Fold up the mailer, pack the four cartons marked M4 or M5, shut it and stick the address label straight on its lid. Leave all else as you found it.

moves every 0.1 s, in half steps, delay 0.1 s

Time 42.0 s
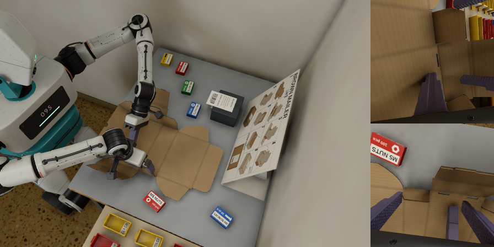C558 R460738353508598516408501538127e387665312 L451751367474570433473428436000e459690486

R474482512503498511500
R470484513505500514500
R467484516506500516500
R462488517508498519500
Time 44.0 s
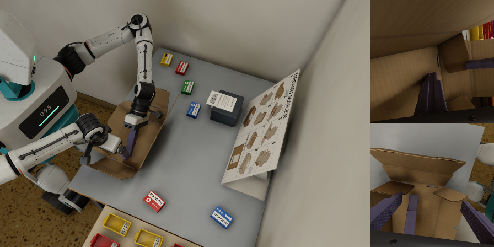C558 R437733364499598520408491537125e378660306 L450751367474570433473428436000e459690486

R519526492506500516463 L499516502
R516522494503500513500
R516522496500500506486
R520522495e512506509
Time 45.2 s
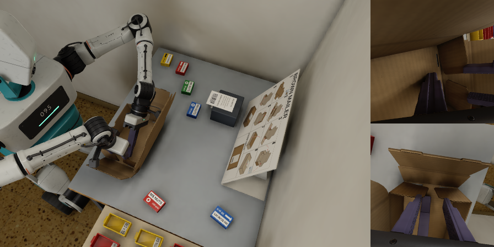C558 R445735362503598518407496538046e381661308 L450751367474570433473428436000e459690486

hold
L499512502
L501500504
L502482509504498501500
L506458531507490504500
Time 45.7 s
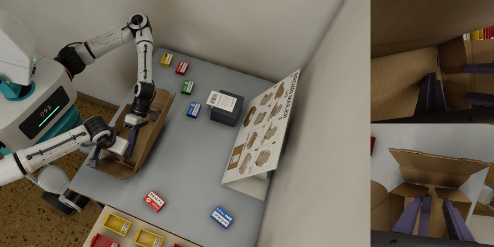C558 R445735362504598518407496538046e381661308 L450750367474570434473429435000e459690486

L512440549513478507500
L513444553521462514500
L511454553528450520540e466456528
L511458553529444522540e466454520
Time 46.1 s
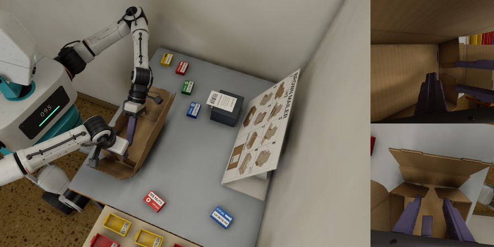C558 R445735362504598518407496538046e381661308 L452739377481575437489434425000e453686493

L513460555530442520540
L512464557532442521540
L512468559531442523540
L515470560529442522540e487480501
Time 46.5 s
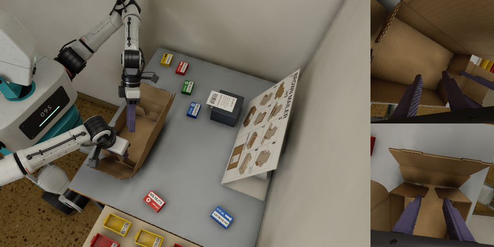C558 R445735362504598518407496538046e381661309 L454729391495587451539457419060e445675497

L519472561530442520534e497490497
L525480562530444520500e502492492
L529492561529444522500e502486486
L535512555529444522500e502482484
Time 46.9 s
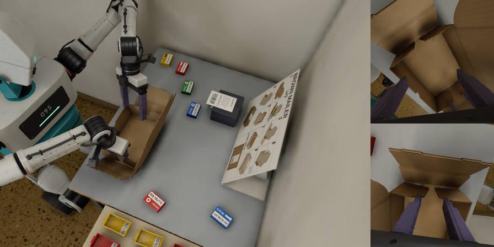C558 R445735362504598518407497538046e381661309 L458723403498595468573479435104e444674497

L536530545527450517500
L530546527516470510500
L522554510
L512546501502500501500
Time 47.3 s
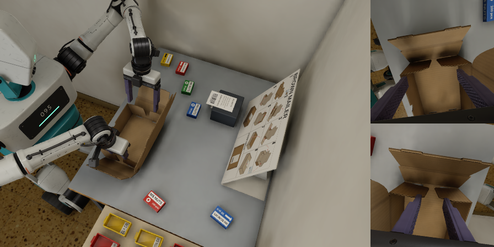C558 R445735362504598518407497538046e381661308 L464729413493598483593500462104e446672495

L505534497
L502528494
L500534494
L499534496
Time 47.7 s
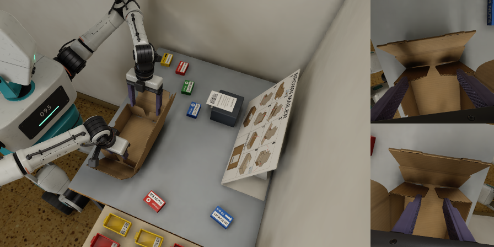C558 R445735362504598518407497538046e381661308 L466735413494598483593499462103e447674495

hold
L501534502
hold
R503516497
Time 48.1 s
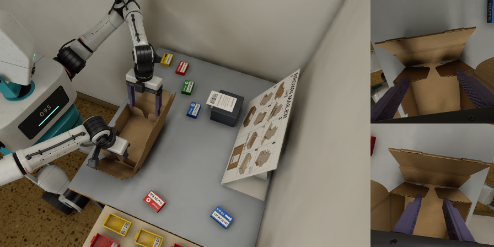C558 R445735362504598518407497538045e381661308 L465735412494598483593499462103e447674495

R501492496
R497464497499496502493
R479444494502480492500
R460440487503464482500e438480459 L501534504503500503488
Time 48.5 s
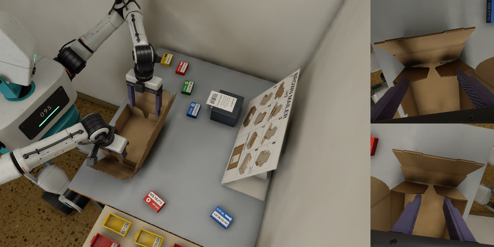C558 R444730362504598518406497535047e380660309 L466735412495598482593498462103e447675495

R453446482505450474500e428490444
R456450480505442472500e430508436 L499534504505500503475
R460456471505442472500e434524435
R467464458505442472500e437536434 L501532504
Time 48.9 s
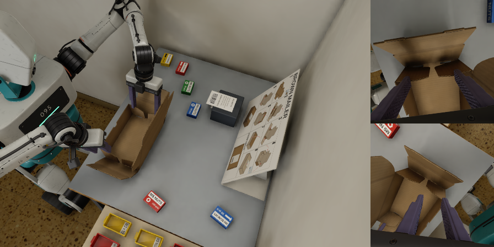C558 R433717357516596525402517496038e365659297 L466736412494598483593499462082e447675495

R481482439505440472500e443554433
R494502422503440472500e450566437
R503514416504440470500e456572445
R508522421504440470500
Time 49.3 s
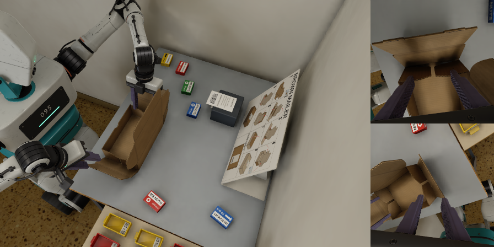C558 R429714343524590537419539456038e352670282 L465736412494598483593499462077e447675495

R514546440504440470500
R518566461503442472500
R520572478502452476500
R517568492501464482500
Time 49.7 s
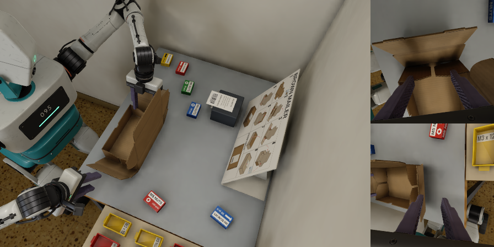C558 R431725331523583551456556430038e347686274 L465736412494598483593499462077e447675495

R511542499501480490500
hold
hold
hold
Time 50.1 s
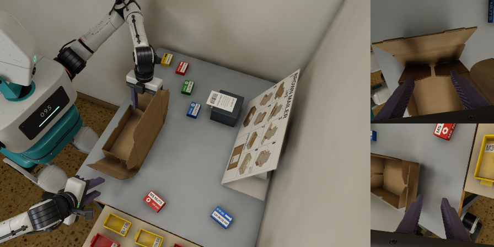C558 R433732330522581555470559425038e347693273 L466736412494598483593499462077e447675495

hold
hold
R506502500
hold
hold
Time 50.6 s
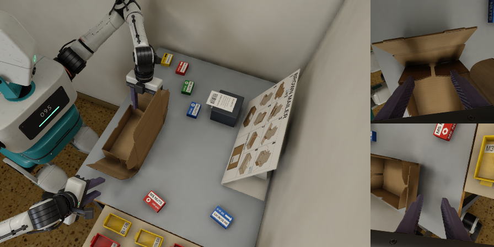C558 R433732330522581554469559425038e348692273 L466736412494598483593499462077e447675495

hold
R514502526498498501506e519486507
R524504552495498503500e538478514 L498524506
R526504560493500504500e545478518
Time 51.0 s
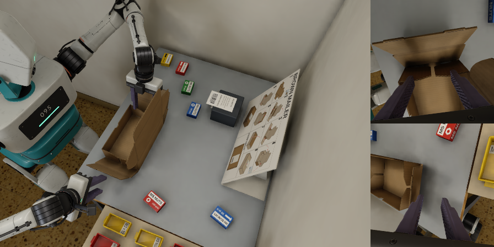C558 R435732334522582554470558424038e350691273 L466736412494598483593499462077e447675495

R526502558493502504500e550476523
R526500558493500502500
R526502558493500502500
R523502554491500502500
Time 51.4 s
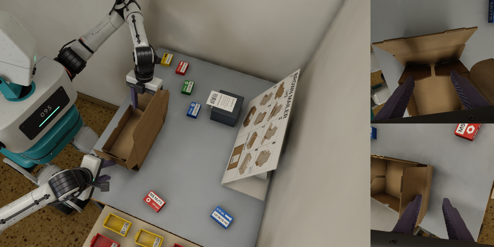C558 R441733349519585548468552421044e363685280 L465736412494598483593499462077e447675495

R520502549491500502500
R518506542493500504500
R517512538491500504500
R514518526486500507500e536474536
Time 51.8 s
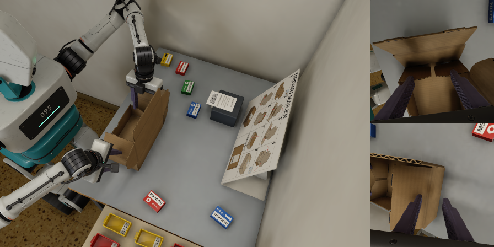C558 R444733357517589543467546418043e370682285 L465736412494598483593499462077e447675495

R510524517479500509500
R507530512472500511500
R506536510467500514500
R503542505465500514500
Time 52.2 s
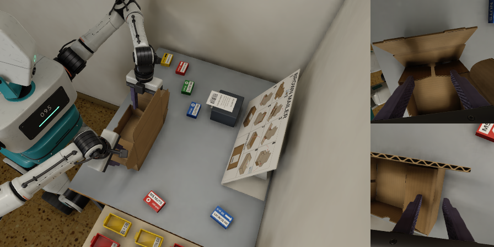C558 R446738360511596526464529411044e379676294 L465736412494598483593499462077e447675495

R500542500467500514500
R499540496472500513500
R502536494477500510500
R502524494486500505500
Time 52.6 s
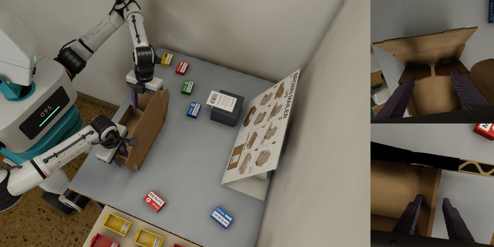C558 R446746361501600504462505407045e389673307 L465736412494598483593499462077e447675495

hold
R501504498498500501500
R501502498498500501463
hold
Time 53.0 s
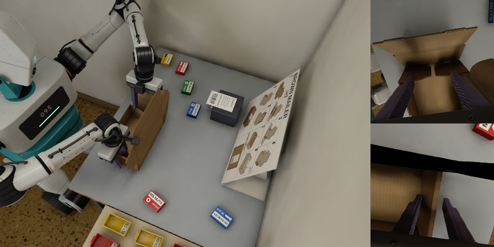C558 R446747361500600500462500407045e391673310 L465736412494598483593499462077e447675495

hold
hold
hold
hold
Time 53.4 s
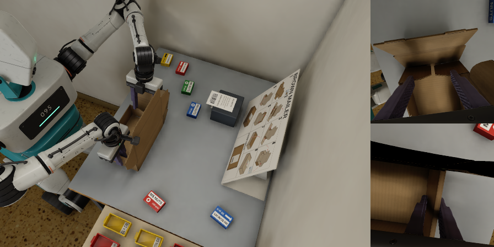C558 R446747361501600501462501407019e391673310 L465736412494598483593499463077e447675495

R502506499
R504516501
R503526503
R503536503e507508504
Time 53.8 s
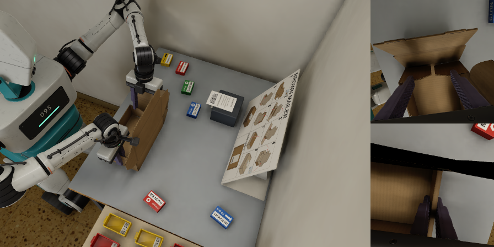C558 R445747360500600500462500407012e390673309 L465736412494598483593499463077e447675495

R503544503e507510504
R503538505
R504526507502500501497
R504510507
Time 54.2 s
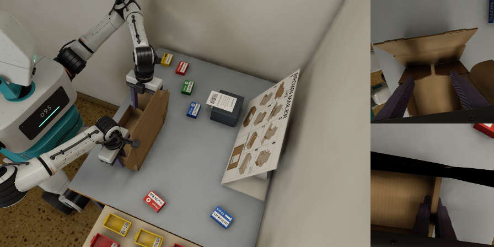C558 R445752360500600499462499407010e391673310 L465736412494598483593499463077e447675495

R502500507502500501524
R502498507
hold
hold
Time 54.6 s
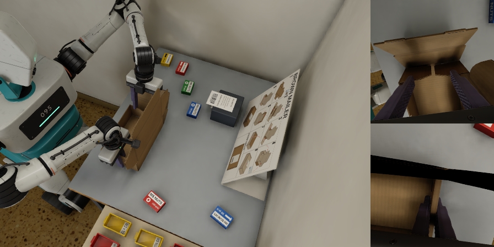C558 R445751360500600500462500407019e391674310 L465736412494598483593500463077e447675495

hold
hold
R504496501
R504464499
R502430501
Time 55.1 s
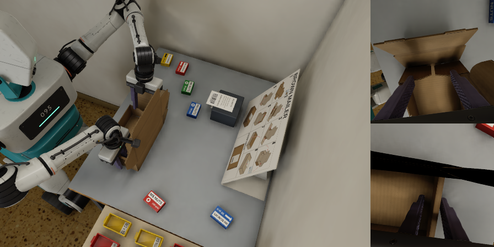C558 R445751361500600500462500407034e391674310 L465736412494598483593500463077e447675495

R503414503e486464515
R506416508e490462524
R510450525
R515490537
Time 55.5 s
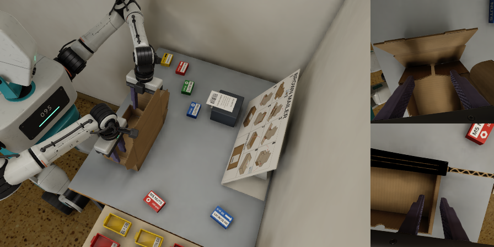C558 R446733361500600500462500407034e388667313 L465736412494598483593500463077e447675495

R514518526
R508528508
R502530501
R502526501
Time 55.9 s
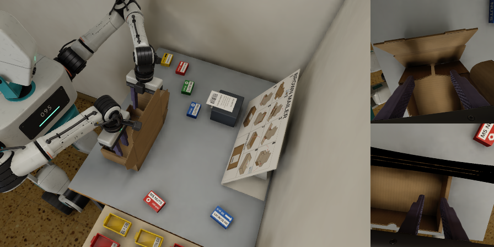C558 R448734366500600500462500407034e392667317 L465736412494598483593500463077e447675495

R502530501
R502532501
hold
R502532499
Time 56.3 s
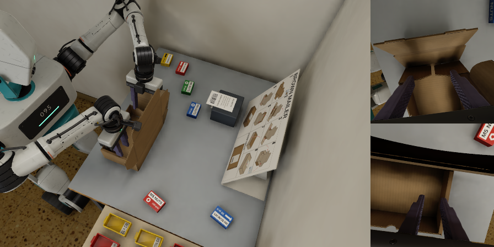C558 R448735367501600499462499407034e392668317 L465736412494598483593499463077e447675495

hold
hold
R502526501 L498496506e494492500
R502522501 L496468509502504501461
